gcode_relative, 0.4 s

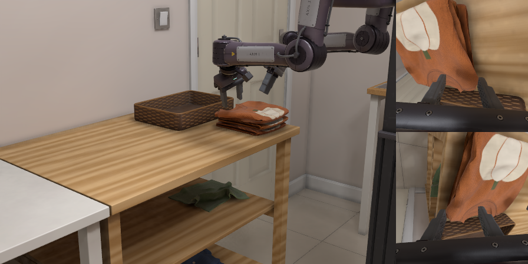R 469 -115 941, 23 41 -88, -31 89 33, 55. L 467 92 939, 21 -39 -90, 29 90 -32, 55. Base. Camera -591 1471 1341, 63 -72 -29, -75 -66 -1

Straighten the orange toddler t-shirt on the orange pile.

T1 G91 G1 X20.7 Y-0.7 Z-9.7 A4.6 B3.9 C-8.7 S55.2
T2 G91 G1 X21.4 Y1.6 Z-9.1 A-5.2 B3.4 C8.8 S55.0
